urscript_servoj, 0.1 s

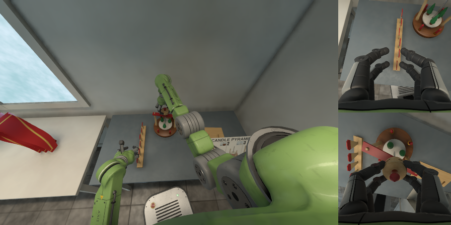R joints -4 24 60 15 42 -123 133, 624 -160 231, -1 -1 -100, 7 -100 1, 34, tips 18 -26 145, 18 25 145, -18 25 145, -18 -24 145. L joints -18 -56 49 117 21 -86 121, 401 115 220, 61 -12 -79, -19 -98 0, 24, tips 19 20 147, 18 -20 147, -18 -20 147, -18 20 146. Torso joints 824. Base. Camera 105 -23 866, 60 -20 -78, -31 -95 0
servoj([-0.0716, 0.4215, 1.0394, 0.2584, 0.7381, -2.1487, 2.3171]) # right
rq_move(186) # right
set_thumb([0.018, -0.026, 0.145]) # right
set_index([0.018, 0.025, 0.145]) # right
set_middle([-0.018, 0.025, 0.145]) # right
set_ring([-0.018, -0.024, 0.145]) # right
servoj([-0.3098, -0.9777, 0.8578, 2.0495, 0.3603, -1.5038, 2.1196]) # left
rq_move(207) # left
set_thumb([0.019, 0.020, 0.147]) # left
set_index([0.018, -0.020, 0.147]) # left
set_middle([-0.018, -0.020, 0.147]) # left
set_ring([-0.018, 0.020, 0.146]) # left
set_torso([0.824])
set_base([0.000, 0.000, 0.0000])

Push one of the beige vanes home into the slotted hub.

servoj([-0.0716, 0.4227, 1.0381, 0.2583, 0.7374, -2.1479, 2.3166]) # right
rq_move(217) # right
set_thumb([0.018, 0.001, 0.134]) # right
set_index([0.019, -0.013, 0.126]) # right
set_middle([-0.017, -0.014, 0.126]) # right
set_ring([-0.017, 0.014, 0.125]) # right
servoj([-0.3258, -1.0063, 0.7519, 2.0298, 0.3272, -1.3530, 2.0468]) # left
set_base([0.000, 0.000, 0.0001])
